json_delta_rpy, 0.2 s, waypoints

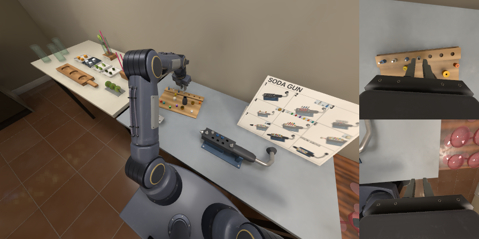R 267 -419 182, 0 0 -100, -1 -100 0, 20. L 602 371 77, 29 0 -96, -1 -100 0, 19. Base. Head 33 54. Camera 34 39 620, 49 31 -81, 54 -84 0

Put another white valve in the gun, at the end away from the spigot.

{"right": {"position": {"x": -0.2, "y": -0.1, "z": 0.0}}, "left": {"position": {"x": 4.9, "y": 0.6, "z": -22.0}, "rotation": {"roll": 0.2, "pitch": -0.3, "yaw": 0.1}}, "base": {"forward": -0.2, "left": 0.0, "turn_left": 0.0}}
